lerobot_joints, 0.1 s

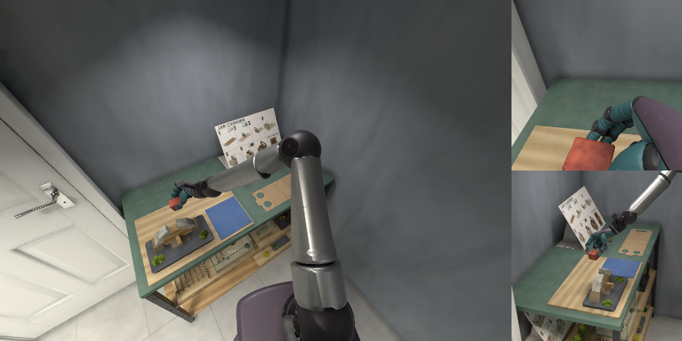R joints 3 57 46 96 6 -6 2, 532 404 185, -20 63 -75, 95 31 0, 35, tips 15 21 124, 24 71 125, 6 71 125, -10 42 56, -22 42 51. Torso joints 750. Camera 24 143 839, 70 -11 -71, -15 -99 0
{"j1.pos": 3.4, "j2.pos": 57.2, "j3.pos": 45.9, "j4.pos": 96.4, "j5.pos": 5.8, "j6.pos": -5.9, "j7.pos": 1.7, "grip.pos": 37, "thumb_x.pos": 14.9, "thumb_y.pos": 20.7, "thumb_z.pos": 124.2, "index_x.pos": 23.8, "index_y.pos": 70.7, "index_z.pos": 125.1, "middle_x.pos": 6.1, "middle_y.pos": 70.9, "middle_z.pos": 125.1, "ring_x.pos": -10.3, "ring_y.pos": 41.8, "ring_z.pos": 56.2, "little_x.pos": -21.8, "little_y.pos": 41.7, "little_z.pos": 51.4, "t1.pos": 750.3}

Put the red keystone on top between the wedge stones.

{"j1.pos": 3.1, "j2.pos": 57.2, "j3.pos": 48.9, "j4.pos": 101.2, "j5.pos": 4.1, "j6.pos": -7.0, "j7.pos": 0.7, "grip.pos": 21, "thumb_x.pos": 16.8, "thumb_y.pos": 36.9, "thumb_z.pos": 121.1, "index_x.pos": 22.9, "index_y.pos": 62.2, "index_z.pos": 123.2, "middle_x.pos": 6.3, "middle_y.pos": 63.7, "middle_z.pos": 122.3, "ring_x.pos": -10.5, "ring_y.pos": 42.4, "ring_z.pos": 55.4, "little_x.pos": -21.1, "little_y.pos": 40.9, "little_z.pos": 52.1, "t1.pos": 750.2}
